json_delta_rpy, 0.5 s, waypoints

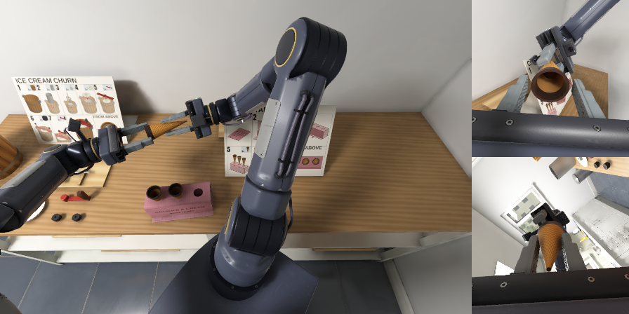R 433 -305 1128, 63 76 -12, -49 29 -82, 30. L 463 -248 1129, -50 -87 0, -86 50 8, 59. Base. Head -55 55. Camera 15 -61 1593, 33 -47 -82, -82 -57 0

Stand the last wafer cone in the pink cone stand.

{"right": {"position": {"x": 4.0, "y": 5.5, "z": -0.5}, "rotation": {"roll": -0.3, "pitch": 0.4, "yaw": -0.5}, "grip": 0.26}, "left": {"position": {"x": -3.8, "y": -6.0, "z": -1.3}, "rotation": {"roll": -0.5, "pitch": -0.4, "yaw": 0.0}, "grip": 0.51}, "base": {"forward": -0.1, "left": -0.2, "turn_left": 0.1}, "head": {"pan": 0.1, "tilt": 0.0}}
